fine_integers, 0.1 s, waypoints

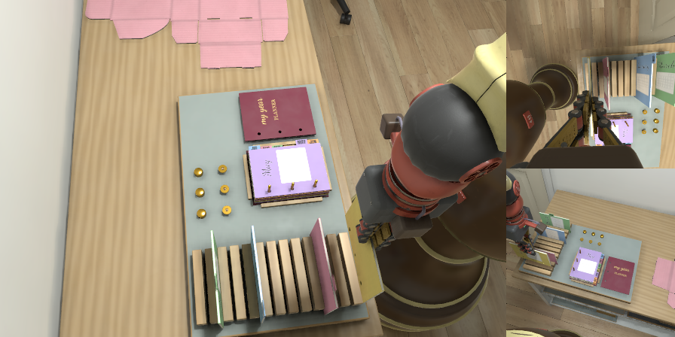R 450 63 982, -1 3 -100, 98 -21 -1, 3. Base. Camera 670 167 1555, -14 -40 -91, -95 30 1
45004,6268,98177,-24198,-19573,-197,311,0,0,0

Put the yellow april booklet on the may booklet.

45406,3459,99699,-24142,-16802,-241,4,61,-20,1
